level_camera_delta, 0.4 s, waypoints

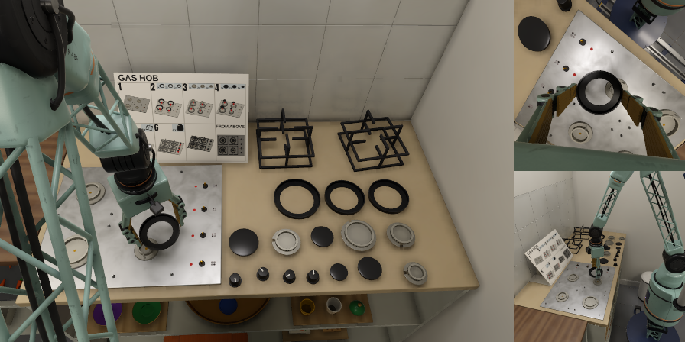R -244 931 516, 2 100 2, -85 3 -52, 113. Camera 1005, 2 79 61, 100 -3 0

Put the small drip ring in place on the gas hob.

R458516472498500503495
